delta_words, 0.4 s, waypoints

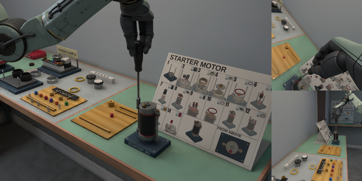R -8 250 822, 0 100 0, 31 0 95, 14, tips 21 51 148, 28 79 151, 6 90 152, -15 66 144. Base. Camera 580, 0 42 91, 100 1 0

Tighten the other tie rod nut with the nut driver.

R left 1 away 2 cw 11 close 14t499519493i499493499m501491499r500500500 B500500500
